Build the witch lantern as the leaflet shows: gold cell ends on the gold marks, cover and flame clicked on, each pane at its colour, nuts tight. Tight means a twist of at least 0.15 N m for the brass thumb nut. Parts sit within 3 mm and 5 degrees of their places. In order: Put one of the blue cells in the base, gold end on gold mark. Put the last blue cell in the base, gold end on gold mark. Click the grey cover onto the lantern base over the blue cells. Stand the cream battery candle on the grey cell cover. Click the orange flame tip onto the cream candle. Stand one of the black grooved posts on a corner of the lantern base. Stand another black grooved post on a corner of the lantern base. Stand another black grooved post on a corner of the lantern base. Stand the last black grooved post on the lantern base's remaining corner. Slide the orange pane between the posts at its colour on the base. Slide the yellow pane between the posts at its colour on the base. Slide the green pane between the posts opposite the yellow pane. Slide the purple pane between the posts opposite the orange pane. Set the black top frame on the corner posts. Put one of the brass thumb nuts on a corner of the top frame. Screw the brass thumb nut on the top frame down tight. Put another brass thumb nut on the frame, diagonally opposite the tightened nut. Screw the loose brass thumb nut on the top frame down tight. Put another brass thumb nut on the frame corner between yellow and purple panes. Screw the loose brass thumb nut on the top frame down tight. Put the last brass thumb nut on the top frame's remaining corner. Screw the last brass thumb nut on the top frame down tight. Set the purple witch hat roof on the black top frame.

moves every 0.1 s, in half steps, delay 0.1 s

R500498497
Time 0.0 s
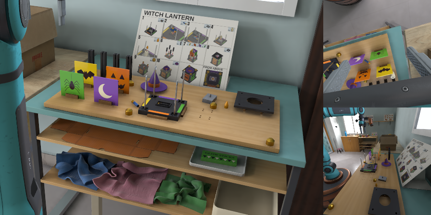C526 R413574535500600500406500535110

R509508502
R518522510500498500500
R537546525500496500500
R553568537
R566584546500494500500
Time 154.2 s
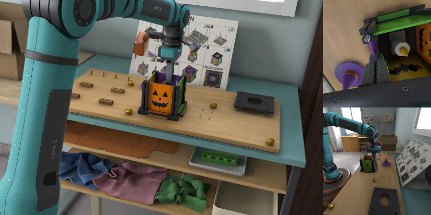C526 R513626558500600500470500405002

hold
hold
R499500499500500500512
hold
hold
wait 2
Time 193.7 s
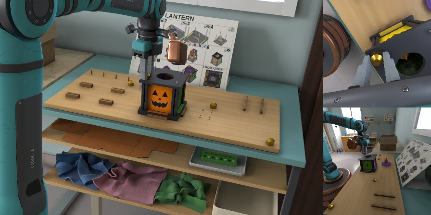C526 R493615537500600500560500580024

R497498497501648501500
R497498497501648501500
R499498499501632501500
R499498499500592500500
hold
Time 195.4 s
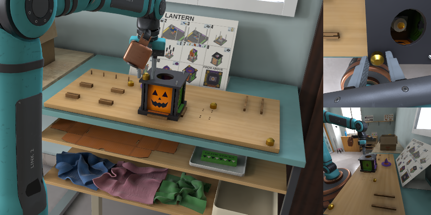C526 R492615537500600500600500503034

R500498497500356500500
R499498499500354500500
R499498499500354500500
R499496499500354500500
R499496499501354499500
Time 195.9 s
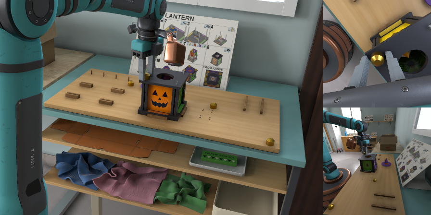C526 R492615537500600500551500586034

R499496499501352499500
R499498499501352499500
R499498499501352499500
R500498497500354500500
R500498497500354500500
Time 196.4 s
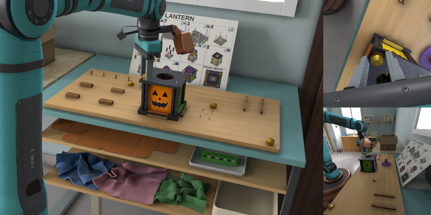C526 R492615537500600500452500588034

R500498497500354500500
R499498499500354500500
R499498499500354500500
R499498499500354500500
R500498497501354501500
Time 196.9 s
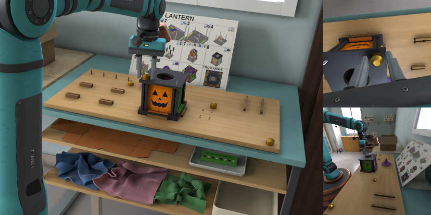C526 R492615537501600500400501505034

R500498497501352501500
R500496497500352500500
R499496499500352500500
R499498499500354500500
R499498499499354501500
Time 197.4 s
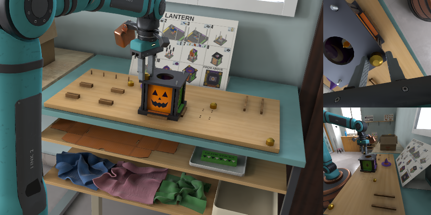C526 R492615537501600500445501417034

R499498499497354500500
R500498500499354499500
R500498500500354500500
R500498497500354500500
R500498497499386501500
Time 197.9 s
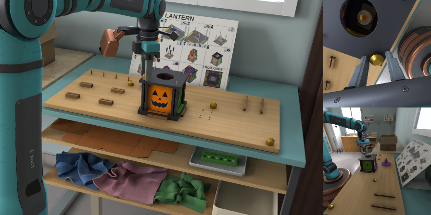C526 R492615537500600501542500409034

R499498499499430499500
hold
hold
hold
hold
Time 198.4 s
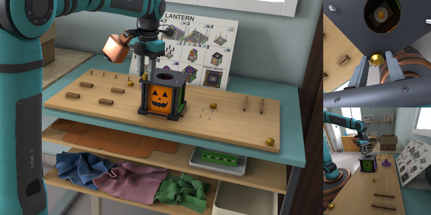C526 R492615537501600500575500434034

R500496497500500500466
hold
hold
hold
R499498499500514500500
R499498499500556500500
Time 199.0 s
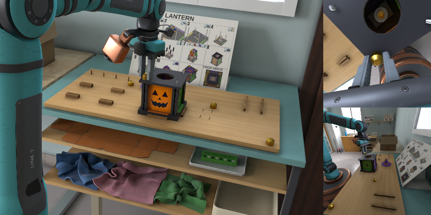C526 R492615537501600500575500434024

R499498499500598500500
R500498497501630501500
R500498497501642501500
R500498497501646501500
R500498497500646500500
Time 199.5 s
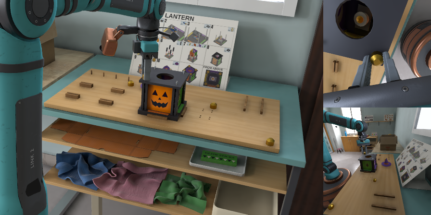C526 R492615537500600500512500401024

R500498497500646500500
R500498497501646499500
R498498496501646499500
R498498496501646499500
R498498496500646500500
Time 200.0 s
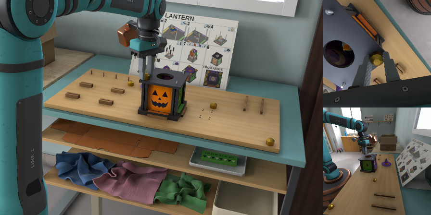C526 R492615537500600500421500438024

R498498496500648500500
R498498496500648500500
R498498496500648500500
R498498496500646500500
R498498496499646499500
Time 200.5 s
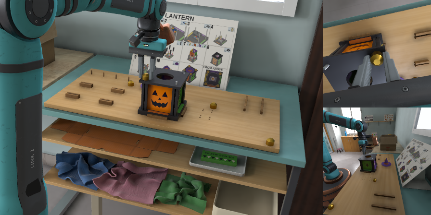C526 R492615537500600501407500536024

R498498496499646499500
R497498497499646499500
R497498497499646499500
R497498497499646501500
R497498497499648501500
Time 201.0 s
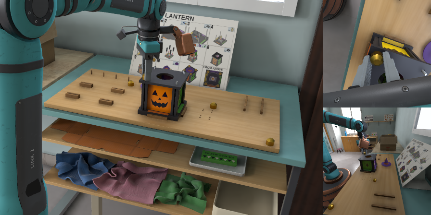C526 R493615537501600501482499598024

R497498497499648501500
R497498497500646500500
R497498497500646500500
R497498497500646500500
R496498499501646501500
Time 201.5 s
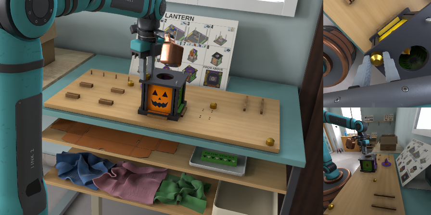C526 R493616537501600500575500566024

R496498499501646501500
R497498497501634501500
R497498497500592500500
R499498499500550500500
hold
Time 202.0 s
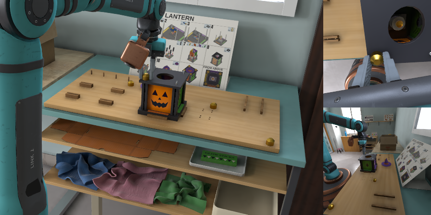C526 R492616537501600500599500484024

hold
R499496499500500500500
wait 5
R499496499500500500510
hold
hold
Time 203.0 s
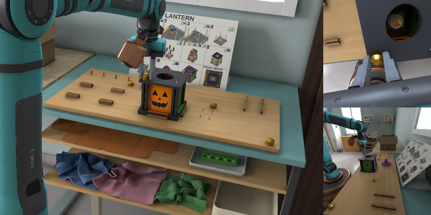C526 R492616537501600500598500480033

hold
R499498499500486500500
R499498499500446500500
R499498499500402500500
R500498497500372500500
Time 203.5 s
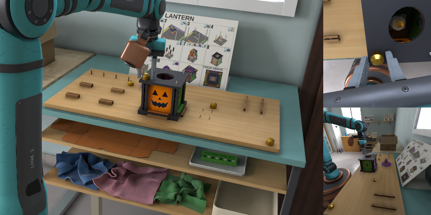C526 R492615537500600500600500495034

R500498497500360500500
R499498499500356500500
R499496499500354500500
R499496499500354500500
R499498499501354499500
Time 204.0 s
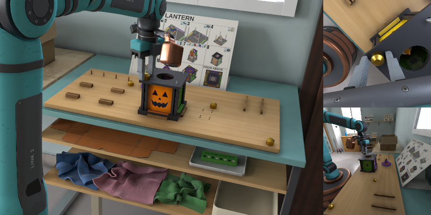C526 R492615537500600500560500580034

R499498499501356499500
R499498499501356499500
R500498497500356500500
R500498497500354500500
R500498497500354500500
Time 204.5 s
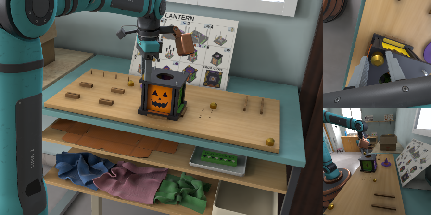C526 R492615537500600500464500593034

R499498499501354499500
R499498499501354499500
R499498499500356500500
R500496497500356500500
R500496497500368500500
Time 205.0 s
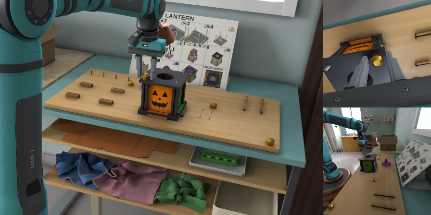C526 R492615537501600500402501518034

R500496497501408501500
R499498499
hold
hold
R499498499500500500500
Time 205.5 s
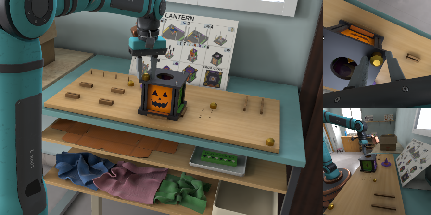C526 R492615537500600500405500468034

R499498499500500500466
hold
hold
hold
R497498497500502500500
R497498497500530500500
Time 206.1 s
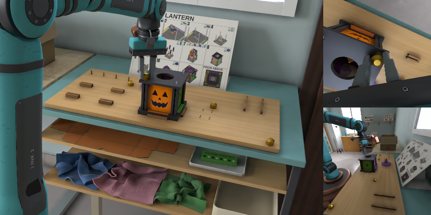C526 R492615537500600500405500468024

R497498497500570500500
R497498497500606500500
R497498497500626500500
R497498497500632500500
R499498499500634500500
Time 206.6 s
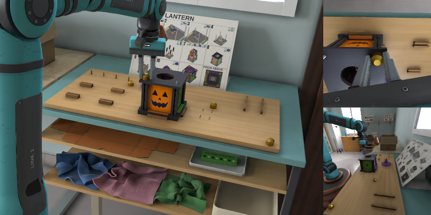C526 R492615537500600500401500514024

R499498499500634500500
R499498499500634500500
R499498499500632500500
R500498497500632500500
R500498497500632500500
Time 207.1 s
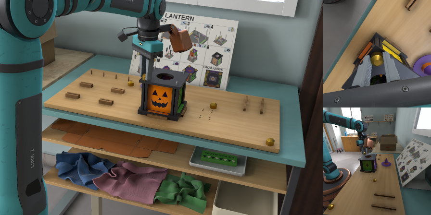C526 R492615537500600500453500588024

R500498497500632500500
R500498497500632500500
R498498496500632500500
R498498496500604500500
R498498496500564500500
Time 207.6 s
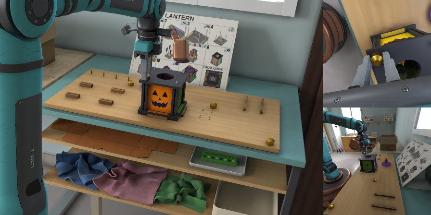C526 R492615537500600500542500591024

hold
hold
hold
hold
R499498499500500500500
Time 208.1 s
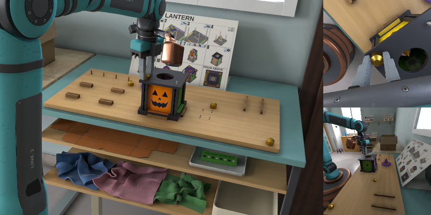C526 R492615537500600500565499576024

hold
hold
hold
R500498497500500500510
hold
hold
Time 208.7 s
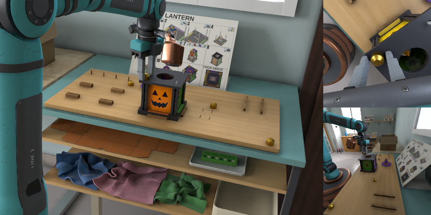C526 R492615537500600500565500576034

R499498499
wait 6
R503476497500496500500
R511456499500488500500
R537438507500460500500
R566440517500428500500
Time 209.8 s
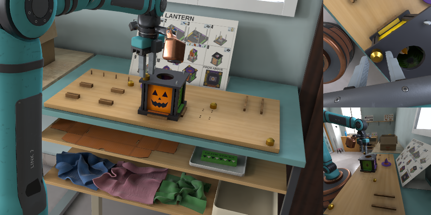C526 R493612537500600500562500578034

R590458525500398500500
R606478529500382500500
R612496528500376500500
R615508528500374500503
R615514528501374499500
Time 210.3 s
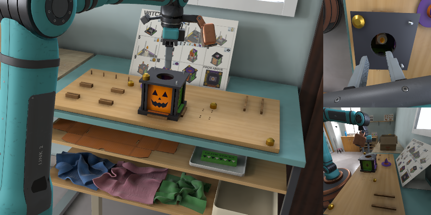C526 R512606542500600500495500600034

R615516528501374499500
R612518528501374499500
R612524528501374499500
R609534529501378499500
R605548527501382499500
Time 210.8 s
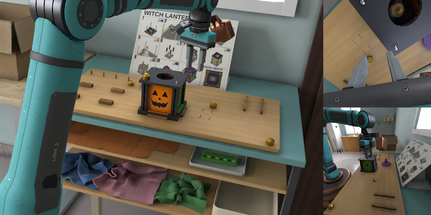C526 R535610549500600500419500559037

R595568524500394500500
R582588520500408500500
R562600515500432500500
R540602509501454499500
R520586505501474499500
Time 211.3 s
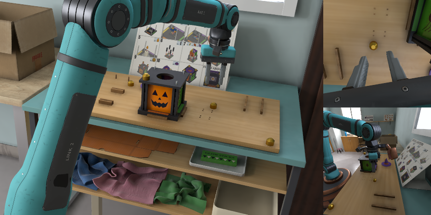C526 R552626553500600500400500497037

R509564502
R503536500
R500516500
hold
hold
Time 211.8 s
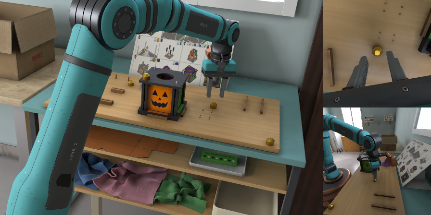C526 R555637554500600500401500489037

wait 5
R496496499
hold
hold
hold
hold
R497512500500496500500
R499526501500494500500
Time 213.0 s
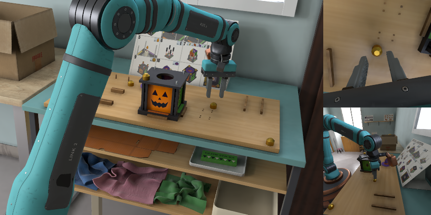C526 R554637554500600500401500489037

R499540501
R499544499500496500500
R499540499
R499530499
R499518499
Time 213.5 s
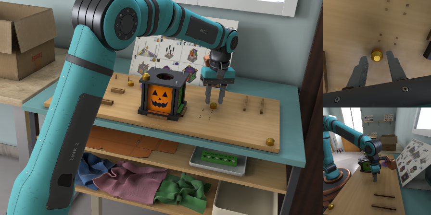C526 R554644554500600500401500486037

hold
hold
hold
R497496500500500500463
hold
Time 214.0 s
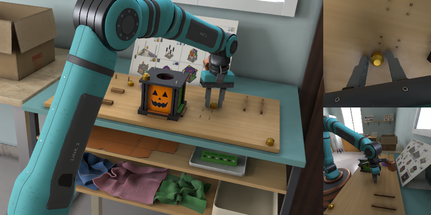C526 R554647554500600500401500486037

hold
hold
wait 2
R496472499500498500500
R493446499500492500500
R480412498501476499500
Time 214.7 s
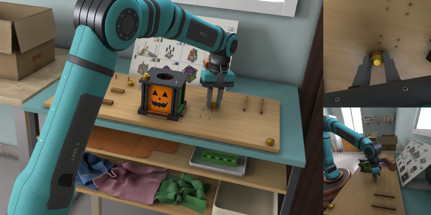C526 R554645554500600500401500485024

R467392497500458500500
R449388500499436499500
R436390499499418499500
R426400501497404500500
R422406500499396501500
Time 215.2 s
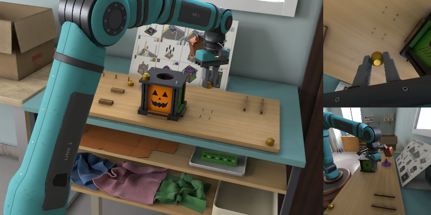C526 R546625554501600500413501450024

R419412500499392501500
R419418500499392501500
R419434500499394501500
R425454499499400501500
R443486500499426501500
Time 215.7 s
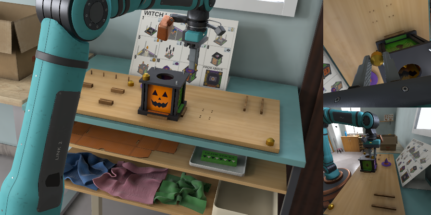C526 R531609554501600500471500404024

R466512499500454500500
R484520499
R493514499500492500500
hold
R497498497
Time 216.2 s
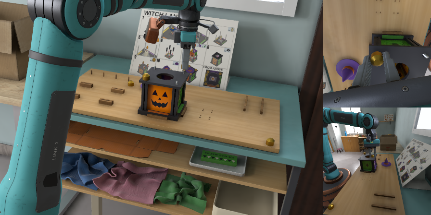C526 R525611554501600500497500400024

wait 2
R499496499
hold
R497502500
R496510499
R496516499
R499516499
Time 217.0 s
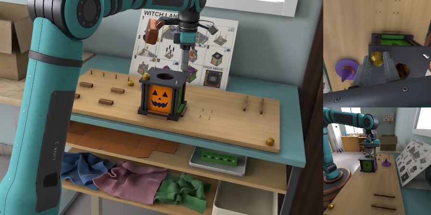C526 R525612554501600499498499400024

R499514499
R499512499
R497508497
hold
hold
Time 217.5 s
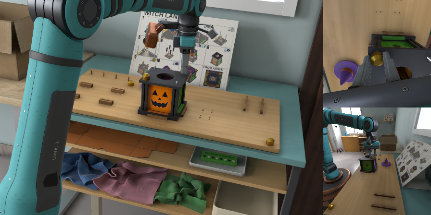C526 R525615554501600500498500400024

R497502497500546500500
R497502497500592500500
R497502497500632500500
R497502497501644499500
R497502497501648499500
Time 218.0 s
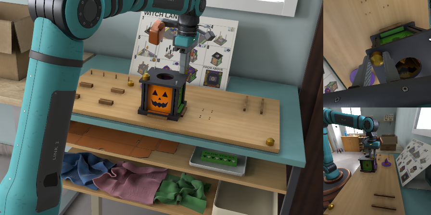C526 R525615554500600499452500413024

R497502497501650499500
R497502497501650499500
R497502497501650499500
R497502497501650499500
R497502497500650497500
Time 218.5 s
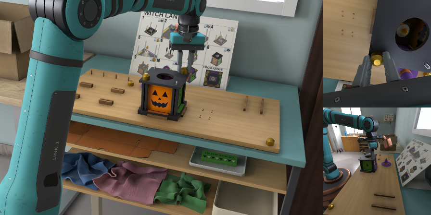C526 R525615554500600499400500497024

R497502497500650497500
R497502497500650497500
R497502497500650497500
R497502497500652497500
R497502497499652499500
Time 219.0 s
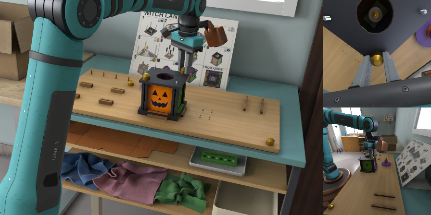C526 R525615554500600500447500585024

R497500497500650500500
R497500497500650500500
R497502497500650500500
R497502497500650500500
R497502497500650500500
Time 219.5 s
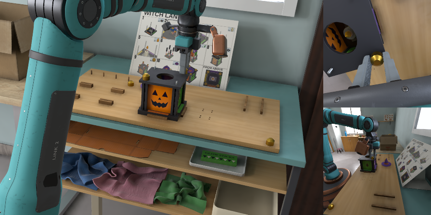C526 R525615554501600500547500588024

R499500499500650500500
R499500499500650500500
R499500499501650499500
R499500499501642499500
R499500499501604499500
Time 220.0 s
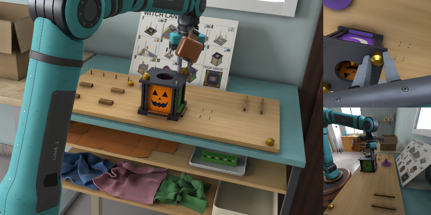C526 R525615554501600499600499504024

R499500499500560500500
hold
hold
hold
hold
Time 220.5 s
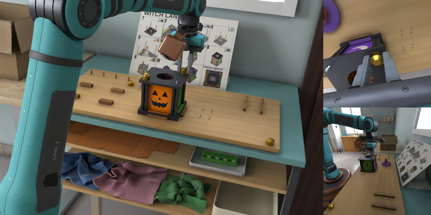C526 R525615554501600499595499469024

R499500499500500500510
hold
hold
R497498497
R497498497500476500500
R499498499500432500500
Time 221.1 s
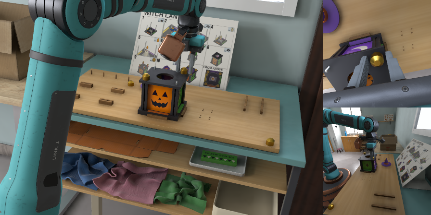C526 R525615554500600499595499469034

R499496499500390500500
R499496499500364500500
R499496499500356500500
R499496499500354500500
R499496499499354499500
